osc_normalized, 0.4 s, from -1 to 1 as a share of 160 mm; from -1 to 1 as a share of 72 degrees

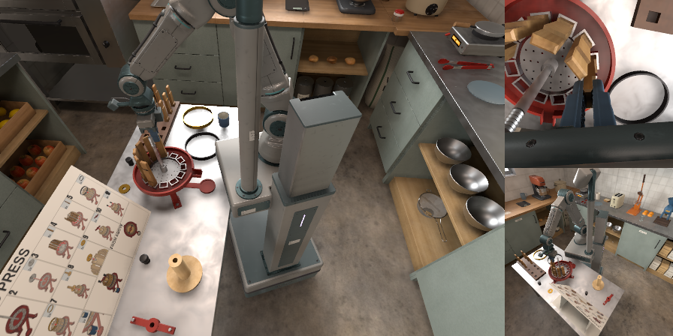R 171 415 203, 0 1 -100, 100 -10 0, 8. Base. Camera -516 276 840, 58 -18 -80, -28 -96 1

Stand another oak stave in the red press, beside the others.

[-0.001, 0.000, 0.047, 0.000, 0.000, 0.000, 0.49, 0.000, 0.000, 0.000]
